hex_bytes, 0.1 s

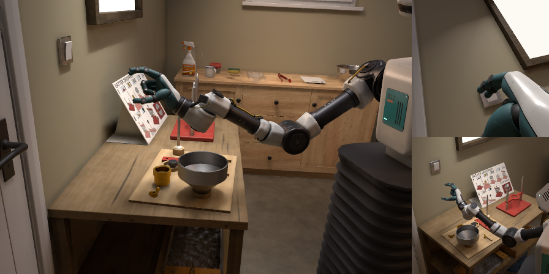R -196 237 1016, -92 -6 -39, -21 -75 62, 80, tips 15 -1 124, 24 94 126, 6 94 125, -10 40 66, -21 39 60. Base. Camera 595, 2 36 93, 100 -5 0

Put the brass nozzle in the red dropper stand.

7C07A17F489983D7E32BA800800800800800800800800800800800800800800800800800800
